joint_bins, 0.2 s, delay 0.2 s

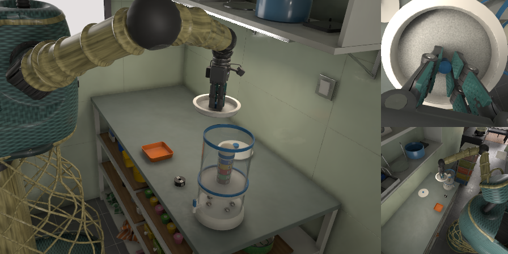R joints 134 49 46 113 -68 -74 87, 674 -271 380, 0 -1 -100, -61 -79 1, 18. Torso joints 779. Base. Camera 162 -1319 884, 32 82 -47, 94 -33 7

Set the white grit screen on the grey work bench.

115 118 127 128 121 141 138 0 127 128 128 128
